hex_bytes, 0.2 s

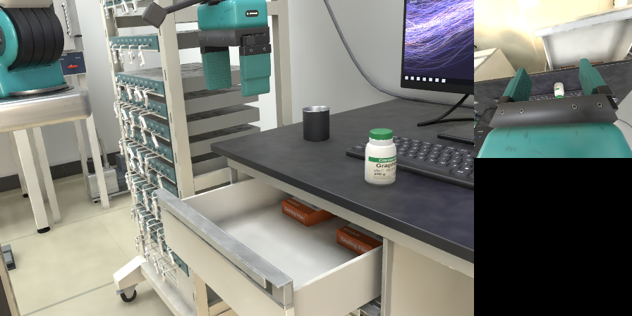R -8 80 578, -1 100 -1, -53 0 85, 84. Camera 1093, -2 31 95, 100 8 0

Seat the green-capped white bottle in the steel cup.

59E7C28437F47EF803274
